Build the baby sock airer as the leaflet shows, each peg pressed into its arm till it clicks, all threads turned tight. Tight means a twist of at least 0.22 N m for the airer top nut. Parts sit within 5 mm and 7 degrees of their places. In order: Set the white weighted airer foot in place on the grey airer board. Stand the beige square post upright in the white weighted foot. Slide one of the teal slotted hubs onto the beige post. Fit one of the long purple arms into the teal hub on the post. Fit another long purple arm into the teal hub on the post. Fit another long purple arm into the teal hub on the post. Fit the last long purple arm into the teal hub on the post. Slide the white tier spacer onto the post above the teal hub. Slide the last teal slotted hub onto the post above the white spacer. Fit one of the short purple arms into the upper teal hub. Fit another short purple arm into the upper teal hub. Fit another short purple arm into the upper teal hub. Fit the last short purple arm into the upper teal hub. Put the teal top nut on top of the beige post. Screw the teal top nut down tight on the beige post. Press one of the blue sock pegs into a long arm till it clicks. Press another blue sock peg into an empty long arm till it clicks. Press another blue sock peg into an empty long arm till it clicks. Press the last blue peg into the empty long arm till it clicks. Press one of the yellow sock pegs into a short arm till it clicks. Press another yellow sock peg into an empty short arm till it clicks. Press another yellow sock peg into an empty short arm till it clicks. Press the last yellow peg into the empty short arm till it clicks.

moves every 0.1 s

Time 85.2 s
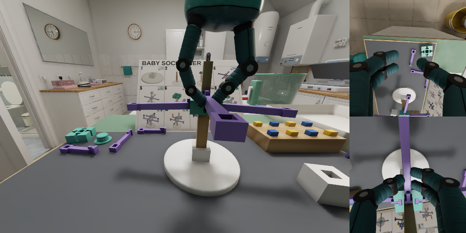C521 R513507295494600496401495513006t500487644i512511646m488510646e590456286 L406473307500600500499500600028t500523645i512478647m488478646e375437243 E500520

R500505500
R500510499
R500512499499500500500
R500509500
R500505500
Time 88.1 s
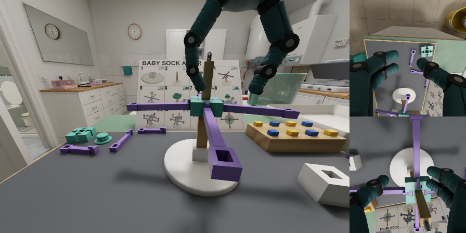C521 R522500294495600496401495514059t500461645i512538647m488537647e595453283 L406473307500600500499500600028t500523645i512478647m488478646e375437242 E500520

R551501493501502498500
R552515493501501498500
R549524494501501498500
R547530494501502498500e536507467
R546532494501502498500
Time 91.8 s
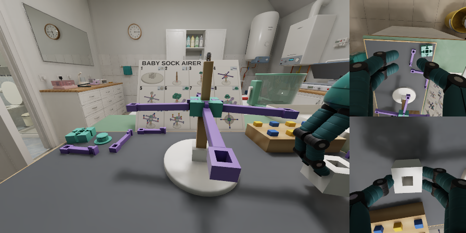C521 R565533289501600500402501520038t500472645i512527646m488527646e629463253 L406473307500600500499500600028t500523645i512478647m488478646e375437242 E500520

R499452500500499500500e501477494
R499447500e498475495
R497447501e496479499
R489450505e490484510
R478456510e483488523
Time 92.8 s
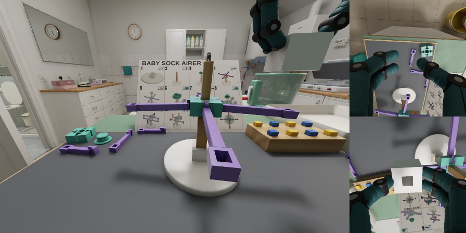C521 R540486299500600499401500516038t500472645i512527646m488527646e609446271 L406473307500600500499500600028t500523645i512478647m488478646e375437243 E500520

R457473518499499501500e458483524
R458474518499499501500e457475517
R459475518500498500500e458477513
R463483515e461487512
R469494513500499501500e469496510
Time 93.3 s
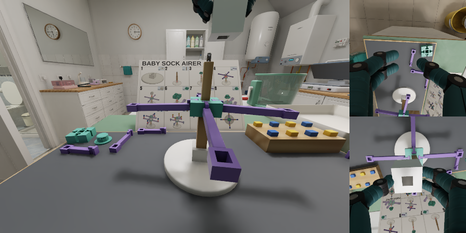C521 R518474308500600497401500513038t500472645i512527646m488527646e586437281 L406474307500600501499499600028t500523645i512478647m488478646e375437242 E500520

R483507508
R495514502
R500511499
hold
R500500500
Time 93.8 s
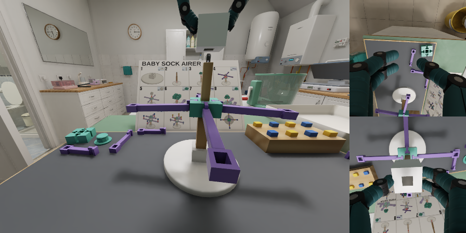C521 R515478309499600497401499513038t500472645i512527646m488527646e582439283 L406474307500600500499500600028t500523645i512478647m488478646e375437242 E500520

hold
hold
R500501498501500500500
R500502497502500499500
R499502496502501499500
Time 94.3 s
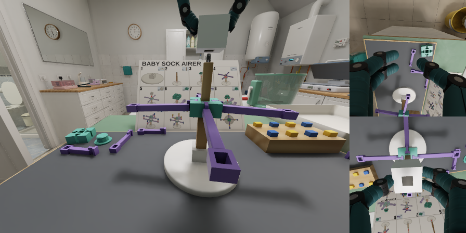C521 R515479308500600499401500513038t500472645i512527646m488527646e583439283 L406474307500600500499500600028t500523645i512478647m488478646e375437242 E500520

R499503496
R500506497501500500500
R500509499
R500509500
R500507500
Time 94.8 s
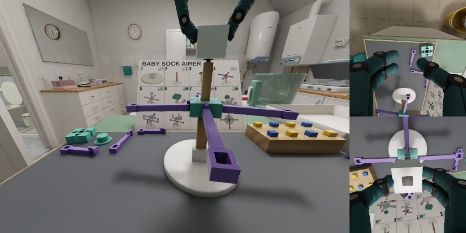C521 R515483307500600500401500514038t500472645i512527646m488527646e584440283 L406474307500600500499500600028t500523645i512478647m488478646e375437242 E500520

R500505500
R500504500
R500504500
R500504500
hold
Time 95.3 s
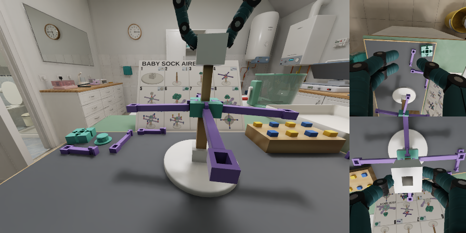C521 R515485307500600500401500514038t500472645i512527646m488527646e584441283 L406474307500600500499500600028t500523645i512478647m488478646e375437242 E500520

hold
hold
R500510500
R500521500
R500529500
R500529499e503511503
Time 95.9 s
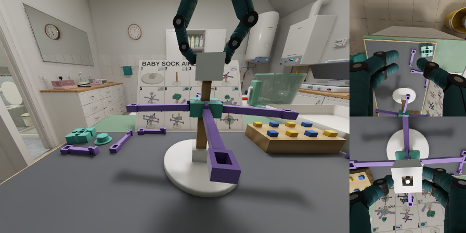C521 R515493307500600500401500514038t500472645i512527646m488527646e585445285 L406474307500600500499500600028t500523645i512478647m488478646e375437242 E500520

R500525499
R500518500
R500509500
hold
hold
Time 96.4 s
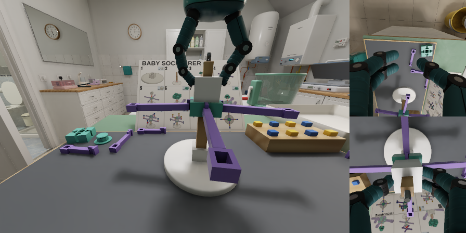C521 R515500307500600501401500514038t500472645i512527646m488527646e586448285 L406473307500600500499500600028t500523645i512478647m488478646e375437243 E500520

hold
R500502500t500518494i500485496m500485496 L504511506500508500500t500505500i500495500m500496500
Rt500506498i500495499m500495499 L508523512500518500500t500513500i500487500m500487500
Rt500499500i500501500m500501500 L513534517500526500500t500521500i500480500m500479500
Rt500498500i500502500m500502500 L516541520500531500500t500518500i500482500m500481500
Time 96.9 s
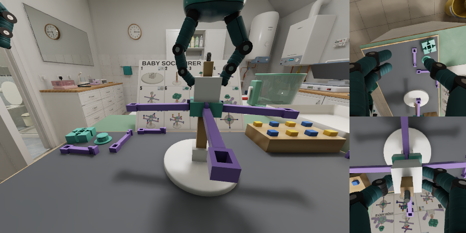C521 R515500307500600501401500514041t500470645i512528646m488528646e586448285 L410485313500600500528500596058t500538645i512463647m488463647e376439246 E500520

R500501500t500497500i500503500m500503500 L517544521500534500500m500488500e508511521
R500498500t500497500i500504500m500504500 L516544522500535500500e509510520
R500486500t500492500i500509500m500508500 L516544522501535500500e510514522
R501474500500499500500 L517545521501535500500e511518524
R506461500500497500500 L516545521500535500500
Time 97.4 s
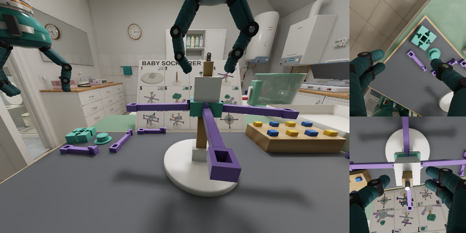C521 R515493307500600500401500513057t500462645i512537646m488536646e586445285 L419509325500600500581500558073t500546645i512456647m488455647e381447259 E500520

R514456500500493499500m500503500 L516544521500534500500
R530464501500483500500 L515540519501531499500
R546480501499475500500e534497483 L512535515501525500500
R554490501499471499500e540501479 L508528510500516500500
R555493502500470499500e539497474 L504521505500508500500
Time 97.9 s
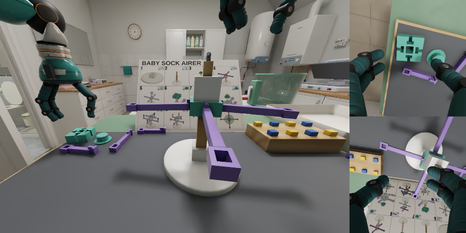C521 R536479308500600500404500473059t500461645i512538646m488538646e598441277 L425528333500600500598500517073t500546645i512456647m488455647e387457269 E500520

R555495502500469500500e538498472 L501512502501503500500
R555495501500469500500e535503473
R555495501499469499500e531507475
R555493502500469499500e526505475
R555495502500469499500e523505476
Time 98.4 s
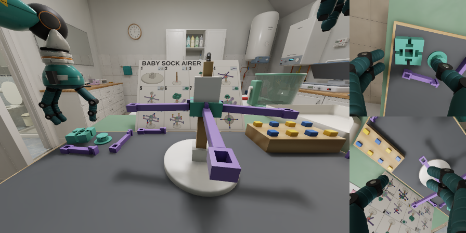C521 R566476308499600501434500425060t500461645i512538646m488538646e617443262 L425530333500600501599500516073t500546645i512456647m488455647e388459270 E500520

R555495502500470499500e521505476
R554496502499470499500e518504477
R551494502500471499500
R543496502500476499500
R533498502500481500500
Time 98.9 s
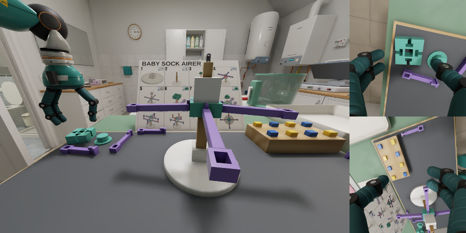C521 R593474310500600500478500402060t500461645i512538646m488538646e626445251 L425530333500600500599500516073t500546645i512456647m488455647e388458270 E500520

R518498501500489500500
R506499500500496499500
hold
hold
hold
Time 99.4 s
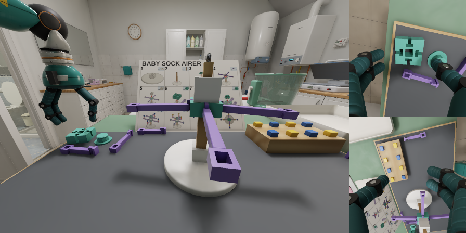C521 R596473310500600500485500401060t500461645i512538646m488538646e627445249 L425530333500600500599500516073t500546645i512456647m488455647e388458270 E500520

L501513500500500499500
L502526500
L501528500
L501521501
L500512500
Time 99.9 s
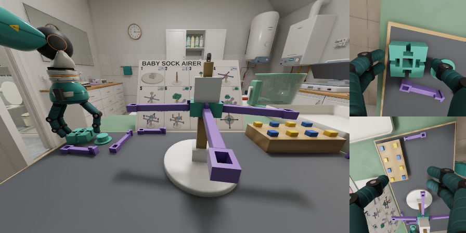C521 R596473310500600500485500401060t500461645i512538646m488538646e627445249 L426541334501600500599499516073t500546645i512456647m488455647e388463271 E500520

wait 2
L500500500
Lt500495500i500504500m500504500
Li500505500m500505500
Lt500495500m500505500
Lt500495500i500505500m500505500
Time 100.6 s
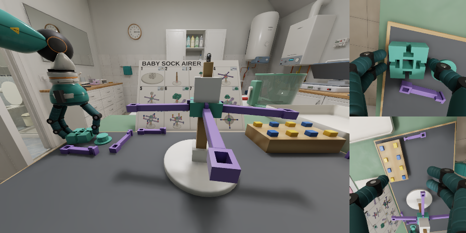C521 R596473310500600500485500401060t500461645i512538646m488538646e627445249 L425542334501600500599499516065t500541645i512460647m488459647e388464271 E500520

Lt500495500i500505500m500505500
Lt500495500i500505500m500505500
Lt500495500i500505500m500505500
Lt500495500i500505500m500505500
Lt500501500i500501500m500505500
Lt500491499i500507499m500506499
Lt500481495i500514497m500513497
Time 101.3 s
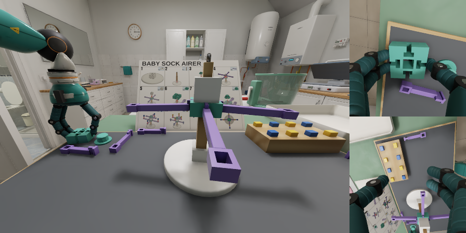C521 R596473310500600500485500401060t500461645i512538646m488538646e627445249 L425542334501600500599499516053t500536646i512466647m488466647e388464271 E500520

Lt500473492i500520495m500519496
L500498500
L500488500t500474492i500521495m500520495
L502477499
L514468496500502500500
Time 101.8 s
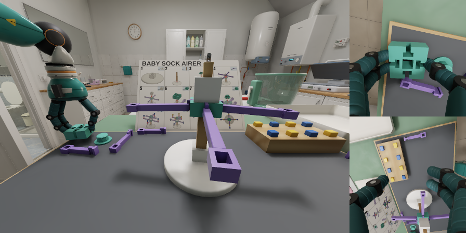C521 R596473310500600500485500401060t500461645i512538646m488538646e627445249 L426537334501600501599499516049t500533645i512467647m488467646e388462270 E500520

L527465491500503500500
L536465489500503500500
L541469488499504500500e514482508
L543472487499504500500
L543472487500504501500
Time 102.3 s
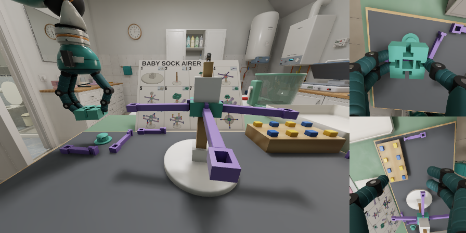C521 R596473310500600500485500401060t500461645i512538646m488538646e627445249 L445519328501600500600499509049t500533645i512467647m488467646e393453273 E500520

L544471487500504500500
L543471487500504500500
L543472487500504500500
L543472488499504500500
L543472488499504500500
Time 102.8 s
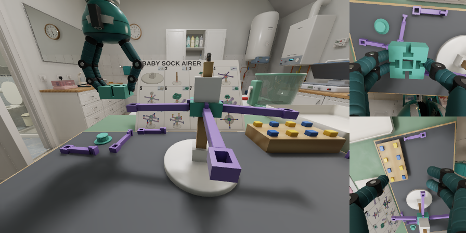C521 R596473310500600500485500401060t500461645i512538646m488538646e627445249 L468503321500600500600500502049t500533645i512467647m488467646e406445279 E500520

L543472487500504500500e532482508
L544472487500504500500
L544471487500504500500
L543472488500504500500
L543472488500504500500
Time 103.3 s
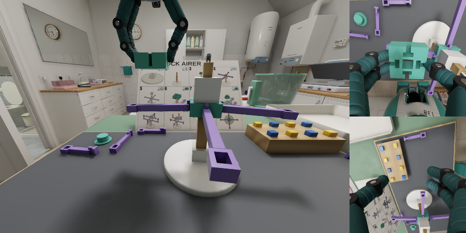C521 R596474310500600500485500401060t500461645i512538646m488538646e627445249 L492488314500600500600500494049t500533645i512467647m488467646e424437283 E500520

L543472487500504500500
L542474487500504500500
L538483489500504500500
L531494491500503500500
L518506495500502500500
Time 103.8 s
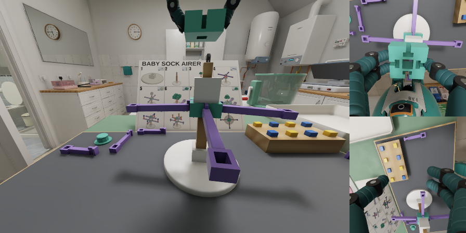C521 R596473310500600500485500401060t500461645i512538646m488538646e627445249 L513478307499600500599501487049t500533645i512467647m488467646e444432283 E500520

L506514498
L499512500
hold
hold
hold
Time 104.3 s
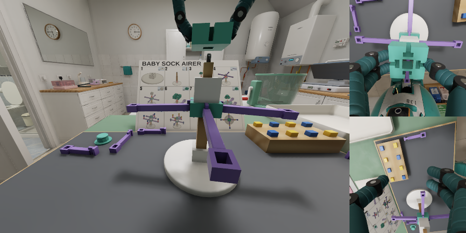C521 R596473310500600500485500401060t500461645i512538646m488538646e627445249 L515482307499600500599501486049t500533645i512467647m488467646e445434284 E500520

L501502499
L502505499500500499500
L501508499
L500510499
L500509500
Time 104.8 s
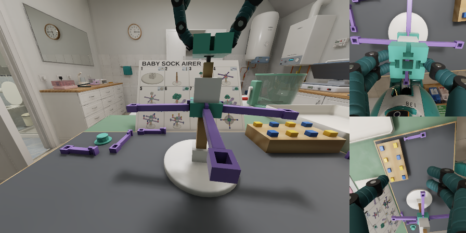C521 R596473310500600500485500401060t500461645i512538646m488538646e627445249 L515485307500600500599500486049t500533645i512467647m488467646e444435284 E500520

L500507500e499500500
L500505500
L500504500
L500504500
L500503500
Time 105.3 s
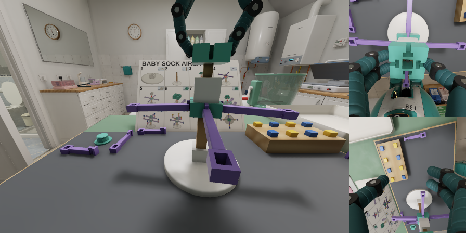C521 R596473310500600500485500401060t500461645i512538646m488538646e627445249 L515488307500600500599500486049t500533645i512467647m488467646e444436285 E500520

L500502500
hold
hold
hold
L500506500
L500512500
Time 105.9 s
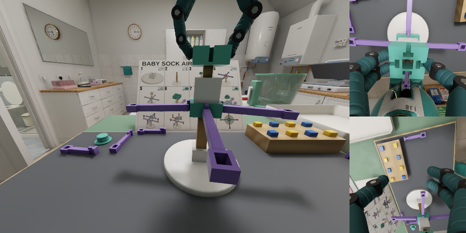C521 R596473310500600500485500401060t500461645i512538646m488538646e627445249 L515489307500600500599500486049t500533645i512467647m488467646e444436285 E500520

L500513499
L500510499
L500506500
hold
L500501500
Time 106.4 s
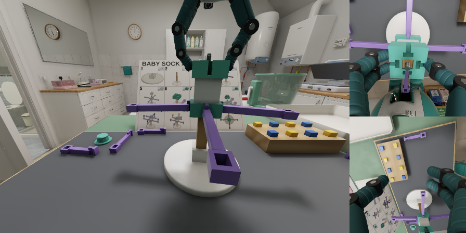C521 R596473310500600500485500401060t500461645i512538646m488538646e627445249 L515494307500600500599500486049t500533645i512467647m488467646e443438286 E500520

hold
Lt500481495i500516497m500516497
Lt500493499i500506499m500505499
L500502500t500501500i500499500m500499500
Lt500502500i500498500m500498500
Lt500503500i500497500m500497500
Lt500504500i500496500m500496500
Lt500509500i500492500m500492500
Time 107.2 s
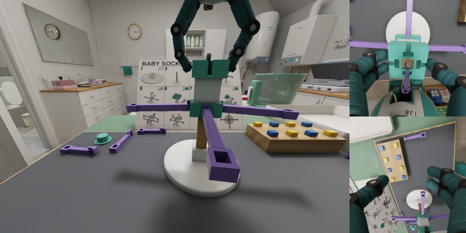C521 R596473310500600500485500401060t500461645i512538646m488538646e627445249 L515494306500600500599500486059t500538645i512462647m488462646e443439286 E500520

Lt500507500i500494500m500494500
hold
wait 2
L500499500
hold
L500499500
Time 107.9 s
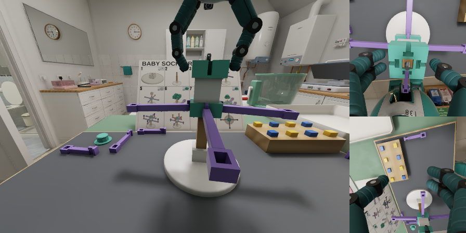C521 R596473310500600500485500401060t500461645i512538646m488538646e627445249 L515494306500600500599500486069t500544645i512457647m488458646e443438286 E500520

L500497500
L500486500
L496475501500498500500
L481473502500490500500
L463478504500481500500
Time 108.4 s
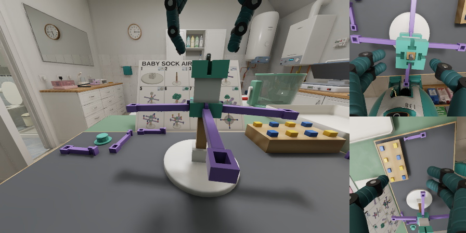C521 R596473310500600500485500401060t500461645i512538646m488538646e627445249 L512485307500600500600500493069t500544645i512457647m488458646e441434284 E500520

L450488506500475500500
L445500506500472500500
L447512506499471500500e453501490
L450521506499471500500e457504489
L455530505500472501500
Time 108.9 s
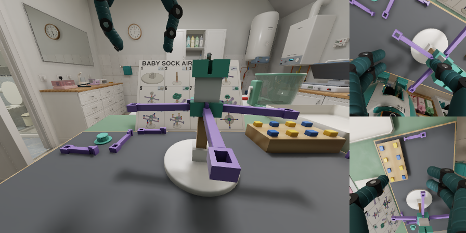C521 R596473310500600500485500401060t500461645i512538646m488538646e627445249 L484487310501600500590500543069t500544645i512457647m488457646e416433279 E500520

L458536505500474501500
L459539505500474500500
L459538505500474500500
L460538505500474500500
L460539504500474500500
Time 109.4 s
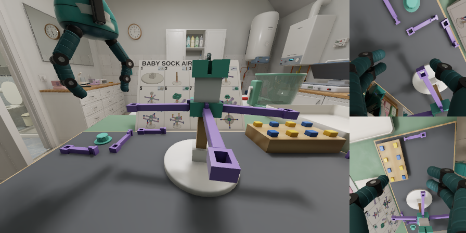C521 R596473310500600500485500401060t500461645i512538646m488538646e627445249 L462507313500600500559500581069t500544645i512457647m488457646e398441273 E500520

L459538504500474500500e476512487
L460537505500475500500
L464535504500477501500
L469532503500480501500
L479526502500487500500
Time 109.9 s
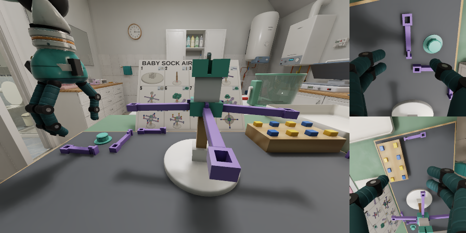C521 R596473310500600500485500401060t500461645i512538646m488538646e627445249 L442527315500600500518500598069t500544645i512457647m488457646e388448267 E500520

L489521501500493500500
L496512501
hold
hold
hold
Lt500491500i500508500m500509500
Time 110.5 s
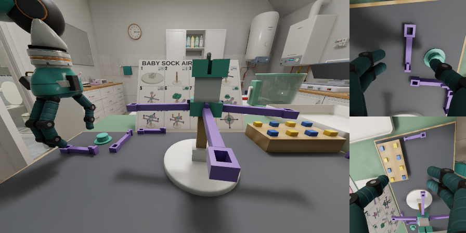C521 R596473310500600500485500401060t500461645i512538646m488538646e627445249 L438533315500600500511500599069t500544645i512458647m488458646e386451267 E500520

Lt500487500i500512500m500512500
Lt500488500i500512500m500512500
Lt500488500i500512500m500512500
Lt500499500i500501500m500501500
Lt500493499i500506499m500505499
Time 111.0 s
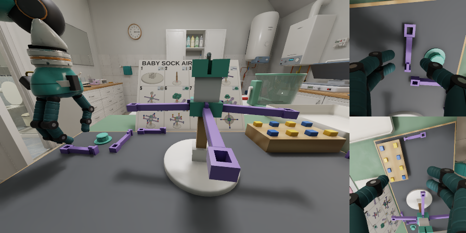C521 R596473310500600500485500401060t500461645i512538646m488538646e627445249 L439532315500600500512500599041t500529645i512471647m488472647e386451267 E500520

Lt500497500i500504500m500503500
Lt500496500i500505500m500505500
Lt500497500i500504500m500504500
Lt500494499i500504499m500504499
Lt500486496i500511497m500510497
